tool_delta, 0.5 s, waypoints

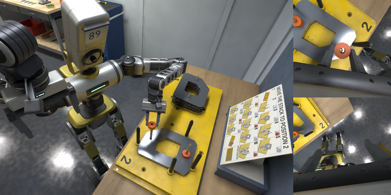R -224 348 260, 0 100 0, -74 0 -68, 110. L 55 662 486, -5 91 -41, -99 0 12, 39. Base. Camera 814, 3 70 71, 100 -4 0

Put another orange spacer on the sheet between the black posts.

R500500500 L478498546500500500488 B500500500
